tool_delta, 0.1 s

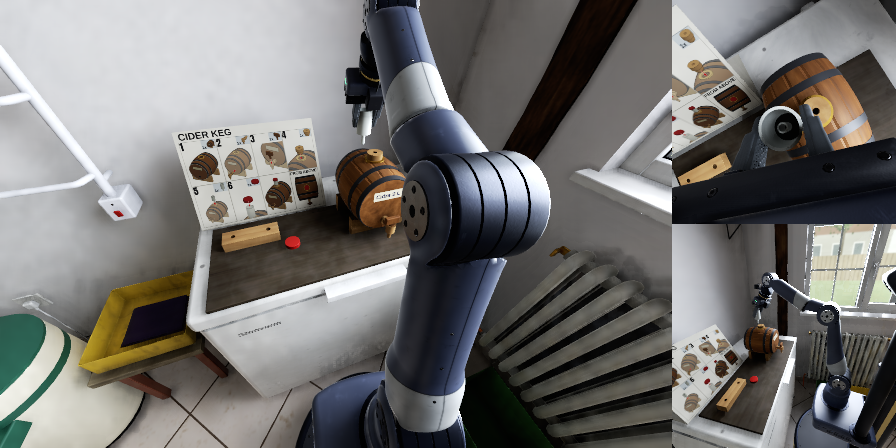R 70 180 583, -5 86 50, 100 1 10, 35. Base. Head -10 42. Camera 505, 0 67 74, 100 0 0

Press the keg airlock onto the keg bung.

R504531507497502505465 B500500500 E500500
